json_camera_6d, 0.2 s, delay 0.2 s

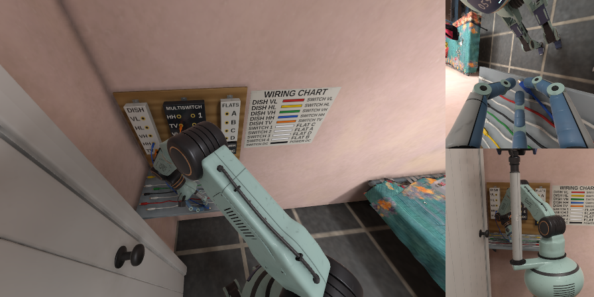R -87 260 690, 62 71 33, -69 30 66, 18, tips 0 -17 147, 15 8 147, -15 8 146. Base. Head -25 43. Camera 1544, 0 -73 -69
{"arm": {"position": [-0.087, 0.260, 0.690], "rotation": [-0.371, 0.637, -0.676, -0.689, 0.299, 0.660], "gripper": 0.018, "thumb": [0.000, -0.017, 0.147], "index": [0.015, 0.008, 0.147], "middle": [-0.015, 0.008, 0.146]}, "base": [0.000, 0.000, 0.000], "head": [-0.434, 0.759]}

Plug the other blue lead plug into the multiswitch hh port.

{"arm": {"position": [-0.083, 0.262, 0.696], "rotation": [-0.363, 0.642, -0.676, -0.685, 0.307, 0.660], "gripper": 0.006, "thumb": [0.000, -0.010, 0.145], "index": [0.008, 0.005, 0.145], "middle": [-0.010, 0.005, 0.145]}, "base": [0.000, 0.000, 0.000], "head": [-0.434, 0.759]}
